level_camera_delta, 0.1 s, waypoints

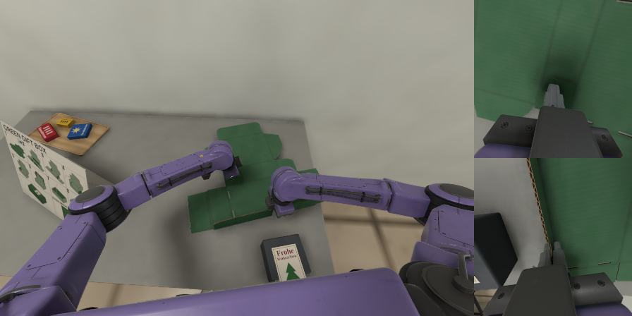R 139 679 252, 0 100 0, -24 0 97, 7. L -7 689 423, 22 93 28, 30 20 -93, 0. Base. Head -7 54. Camera 719, 0 81 58, 100 0 0

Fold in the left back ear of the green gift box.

R500502500499499500493 L500480480500500499500 B500500500 E500500
